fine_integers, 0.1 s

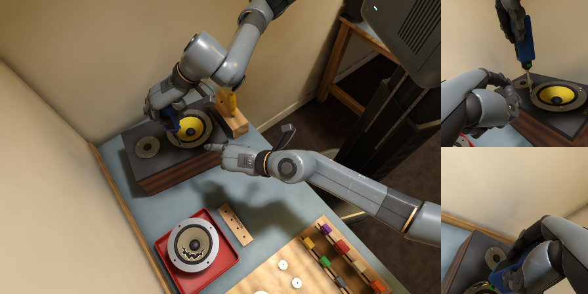R 656 -41 341, 4 -10 -99, 100 -7 5, 23, tips 18 33 122, 25 62 123, 6 84 125, -16 82 121. L 530 56 239, 16 -52 -84, -93 21 -30, 0, tips 35 -78 94, 30 -110 121, 6 -40 65, -13 -38 59. Base. Camera 583 409 928, -5 -48 -87, -97 25 -9
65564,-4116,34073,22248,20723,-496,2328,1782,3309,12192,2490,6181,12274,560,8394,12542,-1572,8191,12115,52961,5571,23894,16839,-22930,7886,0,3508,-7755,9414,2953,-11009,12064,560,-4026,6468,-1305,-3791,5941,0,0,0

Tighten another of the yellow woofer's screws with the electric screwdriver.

65587,-4367,32810,22360,20768,-741,828,1990,5798,11108,2400,5400,12017,560,6434,12125,-1570,7666,12104,53185,5531,23787,16841,-22917,7855,0,3504,-7750,9410,2922,-11076,12011,560,-4027,6459,-1279,-3795,5932,4,0,1
